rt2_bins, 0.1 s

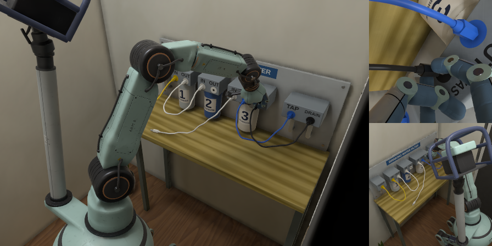R 567 -216 198, 52 -2 -85, 85 -1 52, 19, tips 0 29 102, 12 3 144, -12 1 143. Base. Camera -407 -548 821, 66 47 -58, 57 -82 -1

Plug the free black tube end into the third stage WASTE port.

0 130 128 128 128 128 128 248 128 128 128 128 128 128 128 128 128 128 128 128
